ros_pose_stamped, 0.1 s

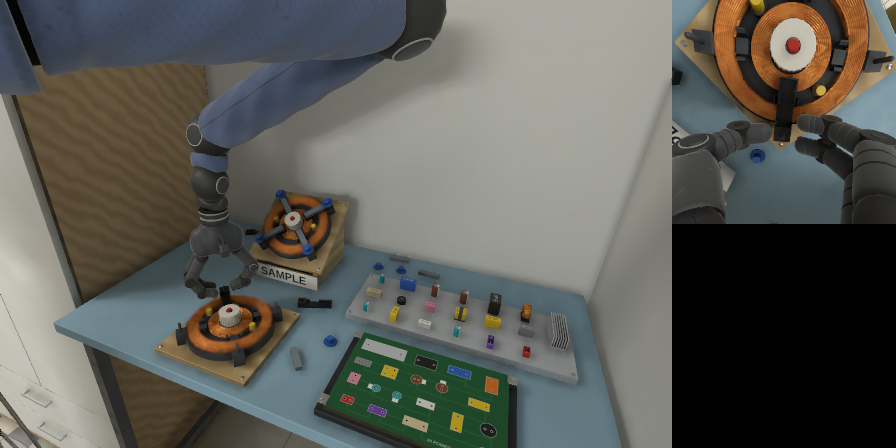R 566 -88 54, -1 0 -100, -84 55 1, 28, tips 0 -26 159, 15 24 160, -15 24 160. Base. Camera 87 -697 583, 76 48 -44, 54 -84 1
pose: {position: {x: 0.5664, y: -0.0876, z: 0.0544}, orientation: {x: 0.475, y: -0.880, z: -0.001, w: 0.004}}
gripper: {position: 0.0277}
thumb: {thumb_x: 0.0000, thumb_y: -0.0258, thumb_z: 0.1588}
index: {index_x: 0.0152, index_y: 0.0241, index_z: 0.1602}
middle: {middle_x: -0.0152, middle_y: 0.0245, middle_z: 0.1604}
base: {forward: 0.0000, left: 0.0000, turn_left: 0.000}

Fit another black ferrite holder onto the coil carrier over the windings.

pose: {position: {x: 0.5668, y: -0.0865, z: 0.0641}, orientation: {x: 0.475, y: -0.880, z: -0.001, w: 0.004}}
thumb: {thumb_x: 0.0000, thumb_y: -0.0257, thumb_z: 0.1588}
index: {index_x: 0.0152, index_y: 0.0234, index_z: 0.1601}
middle: {middle_x: -0.0152, middle_y: 0.0240, middle_z: 0.1603}
